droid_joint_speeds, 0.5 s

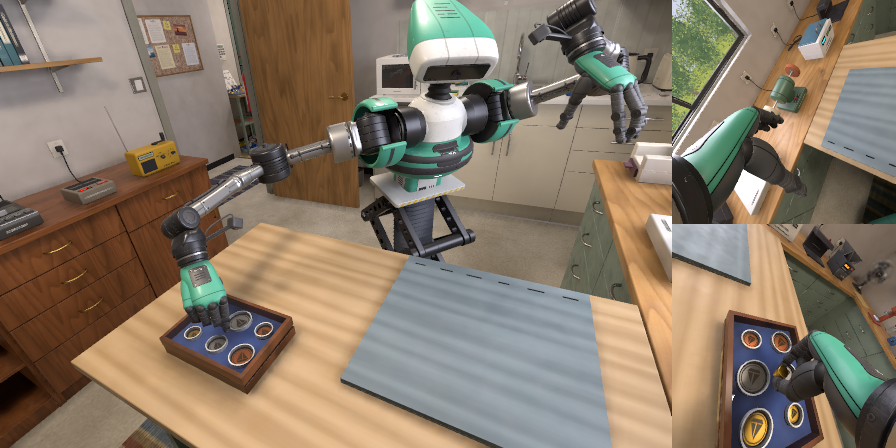R joints 127 108 -112 64 112 -65 -56, 340 -722 64, 2 0 -100, 99 11 2, 6, tips 16 31 124, 16 58 126, 7 45 63, -10 42 56, -22 42 51. L joints 124 27 -73 99 79 -102 68, 493 27 363, 0 0 -100, -100 0 0, 96, tips 15 12 123, 21 -106 124, 4 -106 125, -13 -107 122, -28 -104 102. Torso joints 198. Base. Camera 905 -671 564, -81 31 -49, 39 92 -8

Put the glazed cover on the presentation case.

[0.00, -0.03, -0.04, -0.04, 0.05, -0.02, 0.00, 1.00, -0.001, -0.023, 0.007, -0.005, 0.023, 0.010, 0.000, 0.000, 0.000, 0.000, 0.000, 0.000, 0.000, 0.000, 0.000, 0.00, 0.00, 0.00, 0.00, 0.00, 0.00, 0.00, 0.00, 0.000, 0.000, 0.000, 0.000, 0.000, 0.000, 0.000, 0.000, 0.000, 0.000, 0.000, 0.000, 0.000, 0.000, 0.000, 0.000, 0.000, 0.000, 0.000]
